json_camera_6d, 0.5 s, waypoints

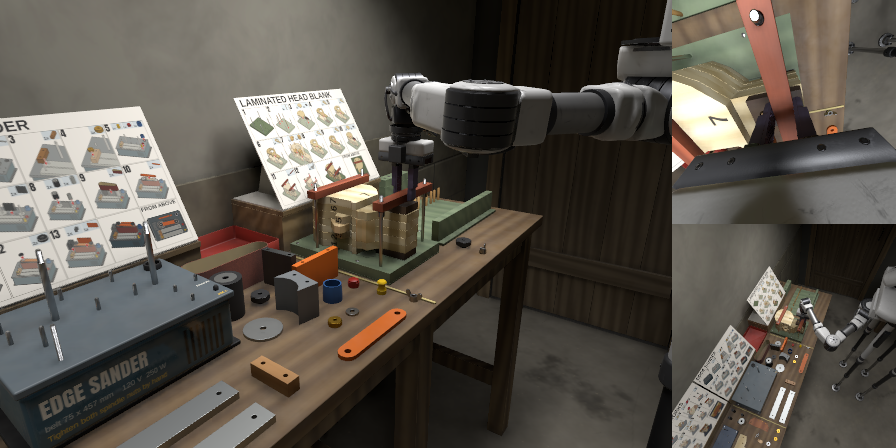R 153 -67 1020, 2 94 33, 77 19 -60, 25. Base. Camera 1248, -2 -94 -33
{"arm": {"position": [0.153, -0.067, 1.020], "rotation": [0.632, -0.270, 0.726, 0.775, 0.194, -0.602], "gripper": 0.025}, "base": [0.000, 0.000, 0.000]}

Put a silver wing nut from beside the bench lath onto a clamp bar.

{"arm": {"position": [0.153, -0.070, 1.018], "rotation": [0.632, -0.270, 0.726, 0.774, 0.195, -0.602], "gripper": 0.042}, "base": [0.000, 0.000, 0.000]}
